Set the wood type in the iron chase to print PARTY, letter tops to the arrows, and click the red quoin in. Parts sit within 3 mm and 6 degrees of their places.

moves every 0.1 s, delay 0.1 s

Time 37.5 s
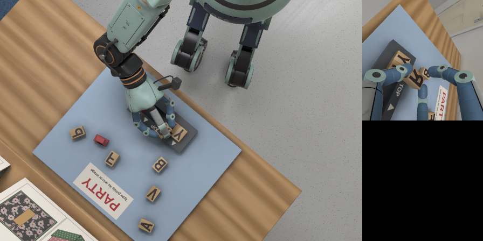C583 R494822285544557431442459429033t500473647i516510644m476514646e510715354

R499508513500488500500
R500507509500491500500
R500504504
hold
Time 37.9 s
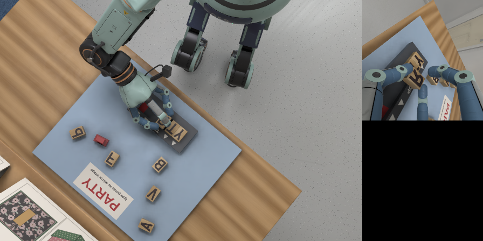C583 R494825292557557441457459419033t500473647i516510644m476514646e504719352

hold
hold
R500506499501502500500
R500512498501504499500
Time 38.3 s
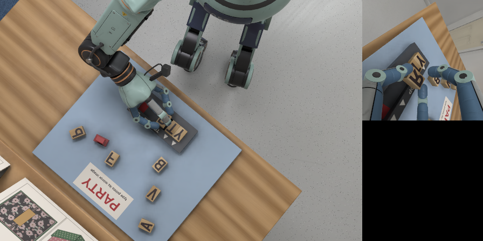C583 R494826291556557441457459420033t500473647i516510644m476514646e503719352

R500512499
R500508500
R501506500
R501505499
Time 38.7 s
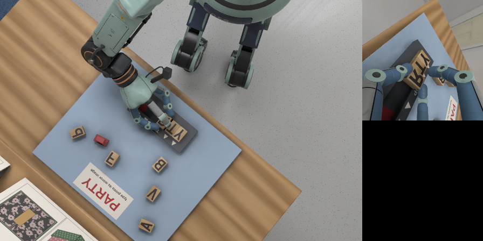C583 R494830291556557439454460421033t500473647i516510644m476514646e501721350

R501504498
R502503498
R502502498
R502501498
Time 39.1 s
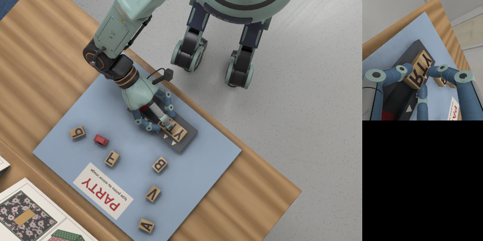C583 R495832290555557440454460420033t500473647i516510644m476514646e501722349

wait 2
Rt500505498m505494498
Rt500502499m502498499
Rt500499500i501501500m499500500
Rt500497500i503502500m497501500
Rt500495500i505503500m496502500
hold
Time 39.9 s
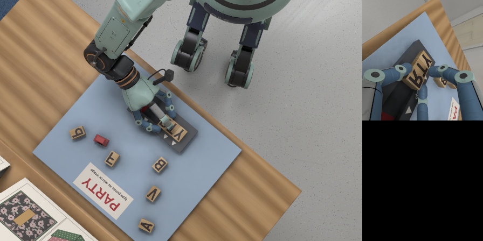C583 R495832290555557440454460420037t500471647i517510644m474515647e501722349

Rt500498500i505503501m499501500
Ri505503502
Rt500497500i507504502m498501500
R500496500i507503502
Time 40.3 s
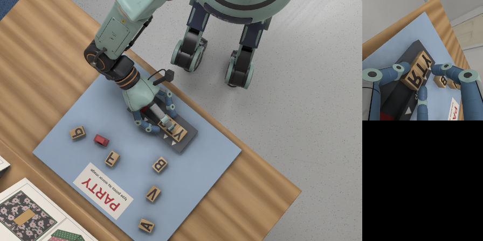C583 R495832290556557439454460420045t500468646i522513644m472516647e501722349

R500491500500501500500i505503501
R500487495500503500500i503502501m499501500
R499484489500506500500i502501500
R498485481500510500500
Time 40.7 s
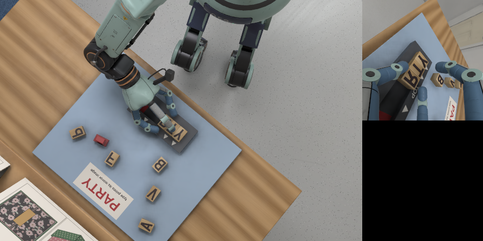C583 R495828289554557438452460422053t500465646i529517646m470517647e505719351

R497488475500514500500
R496492470500516500500
R496493466500518501500
R496495465499519501500
